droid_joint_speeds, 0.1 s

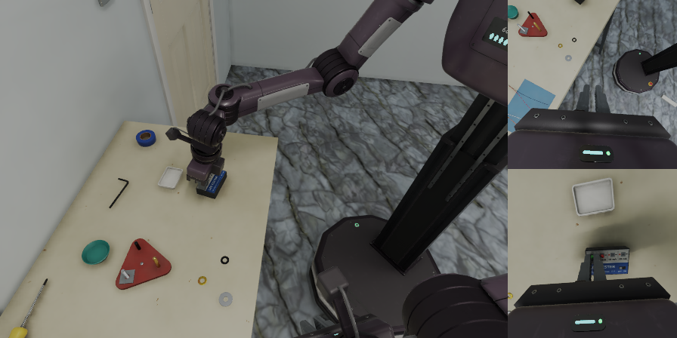R joints 20 16 9 68 -41 -81 -97, 554 -372 38, 9 -13 -99, -81 -58 0, 4. L joints 99 12 -134 53 -38 57 40, 617 74 217, -18 -46 -87, -93 36 0, 10. Torso joints 855. Camera 759 113 698, -40 -51 -76, -80 60 1

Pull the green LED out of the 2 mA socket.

[0.00, 0.00, 0.00, 0.00, 0.00, 0.00, 0.00, 0.96, 0.00, 0.00, 0.00, 0.00, 0.00, 0.00, 0.00, 0.91, 0.000]
